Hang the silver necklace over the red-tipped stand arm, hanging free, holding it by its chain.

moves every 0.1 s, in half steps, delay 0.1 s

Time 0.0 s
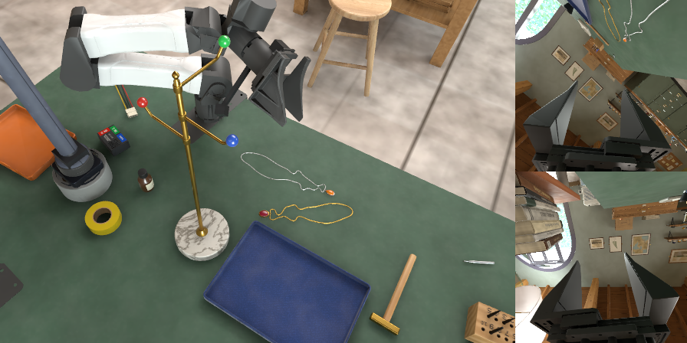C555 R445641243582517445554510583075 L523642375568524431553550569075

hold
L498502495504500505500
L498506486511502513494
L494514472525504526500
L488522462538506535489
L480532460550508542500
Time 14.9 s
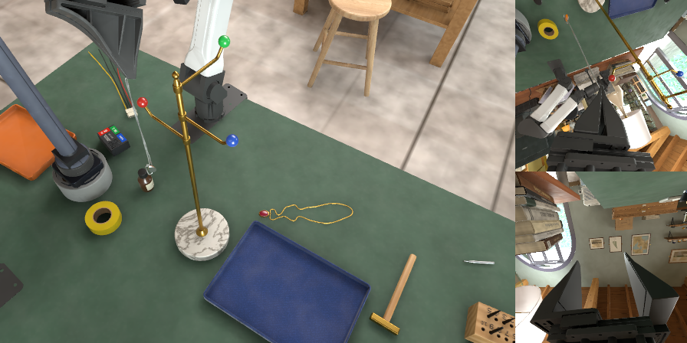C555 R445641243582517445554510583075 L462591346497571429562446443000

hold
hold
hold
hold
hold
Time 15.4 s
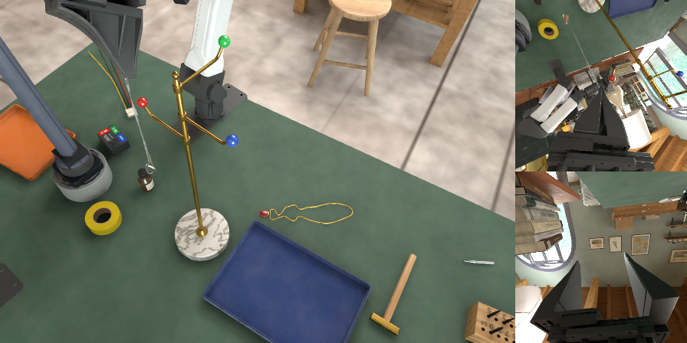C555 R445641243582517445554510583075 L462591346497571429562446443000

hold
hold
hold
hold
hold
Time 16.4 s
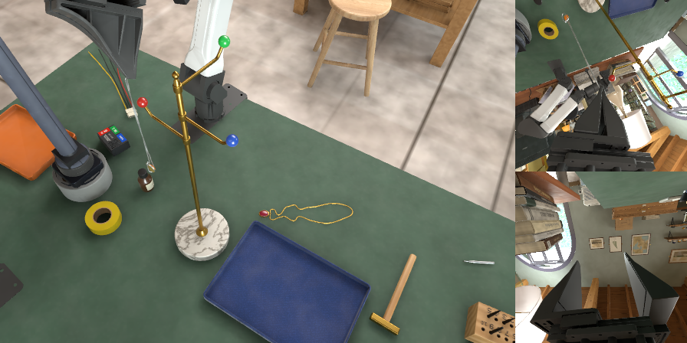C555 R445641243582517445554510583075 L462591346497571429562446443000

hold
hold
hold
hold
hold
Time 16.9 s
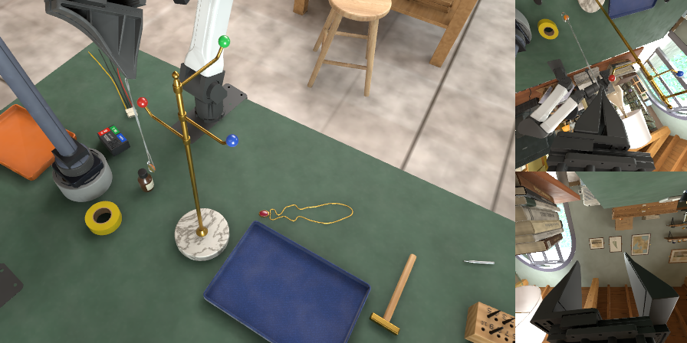C555 R445641243582517445554510583075 L462591346497571429562446443000

hold
hold
hold
hold
hold
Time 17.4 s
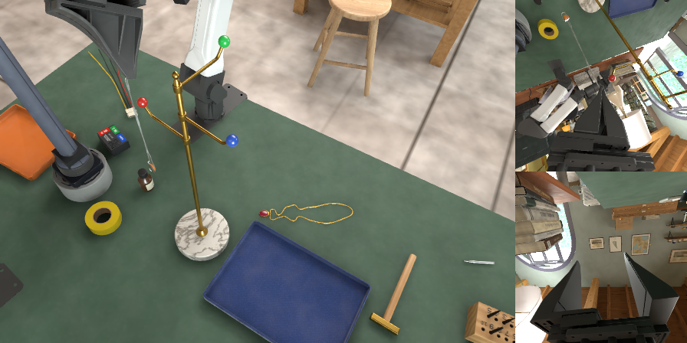C555 R445641243582517445554510583075 L462591346497571429562446443000

hold
hold
hold
hold
hold
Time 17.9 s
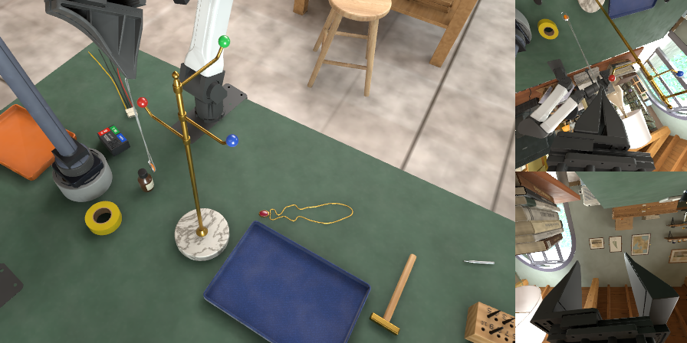C555 R445641243582517445554510583075 L462591346497571429562446443000

hold
hold
hold
hold
hold
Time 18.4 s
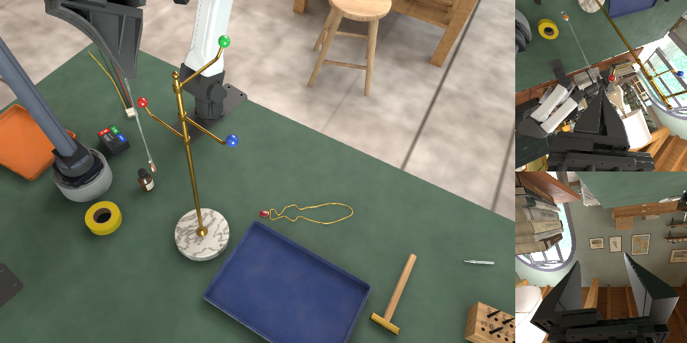C555 R445641243582517445554510583075 L462591346497571429562446443000

hold
hold
hold
hold
hold
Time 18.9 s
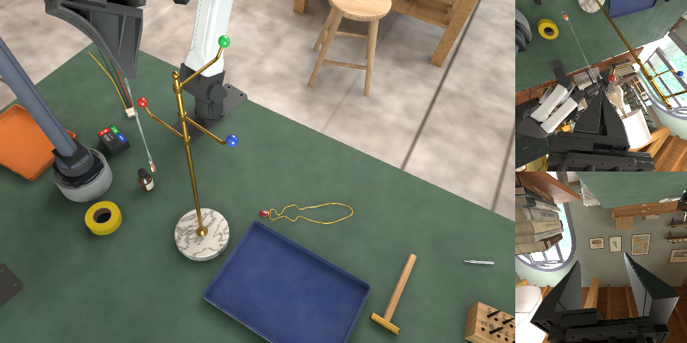C555 R445641243582517445554510583075 L462591346497571429562446443000

hold
hold
hold
hold
hold
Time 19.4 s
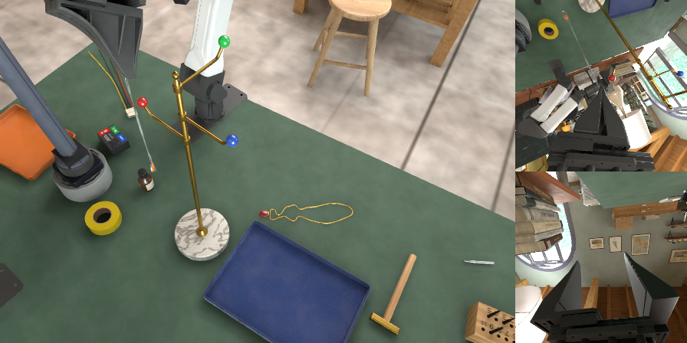C555 R445641243582517445554510583075 L462591346497571429562446443000

hold
hold
hold
hold
hold
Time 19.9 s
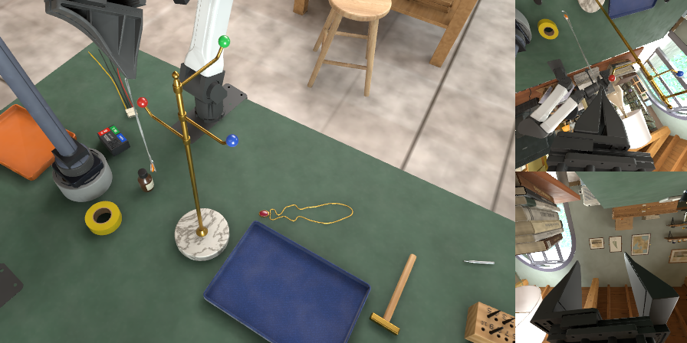C555 R445641243582517445554510583075 L462591346497571429562446443000

hold
hold
hold
hold
hold
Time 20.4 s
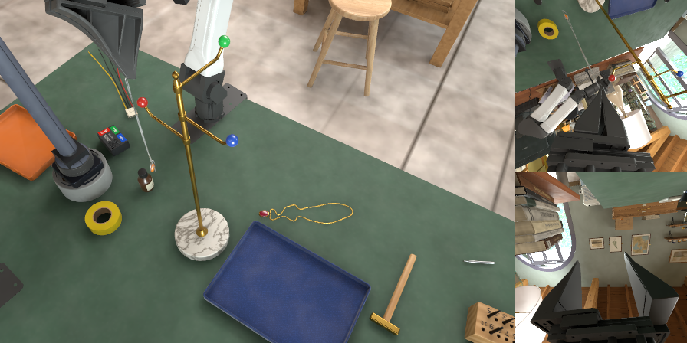C555 R445641243582517445554510583075 L462591346497571429562446443000

hold
hold
hold
hold
hold
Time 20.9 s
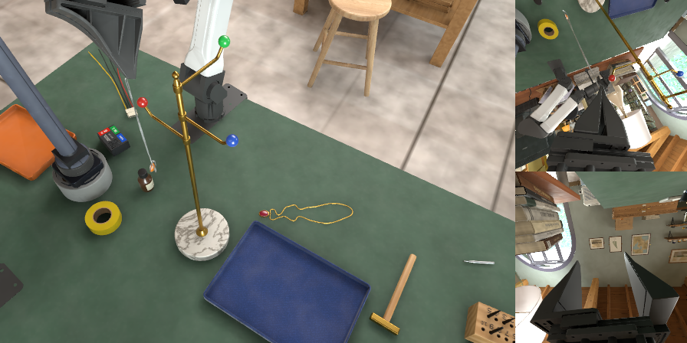C555 R445641243582517445554510583075 L462591346497571429562446443000

hold
hold
hold
hold
hold
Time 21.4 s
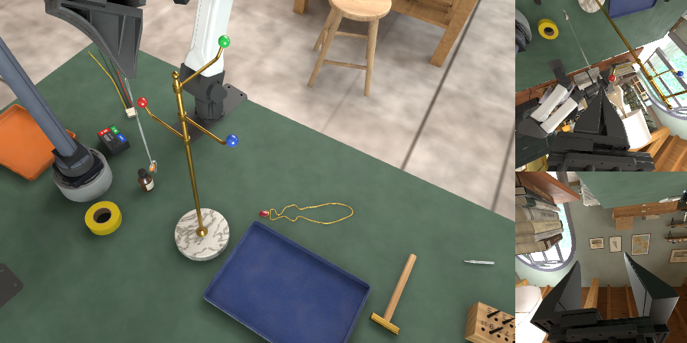C555 R445641243582517445554510583075 L462591346497571429562446443000

hold
hold
hold
hold
hold
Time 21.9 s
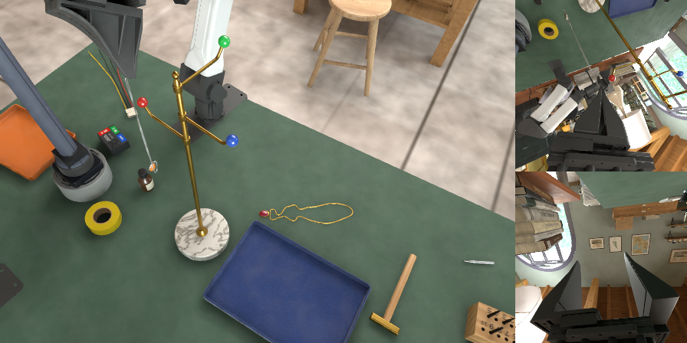C555 R445641243582517445554510583075 L462591346497571429562446443000

hold
hold
hold
hold
hold
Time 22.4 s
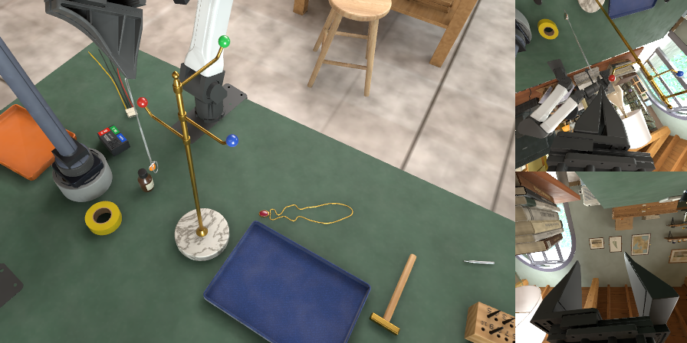C555 R445641243582517445554510583075 L462591346497571429562446443000

hold
hold
hold
hold
hold
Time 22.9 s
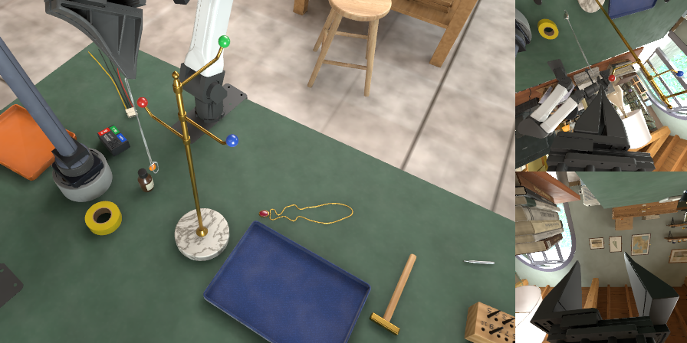C555 R445641243582517445554510583075 L462591346497571429562446443000

hold
hold
hold
hold
hold
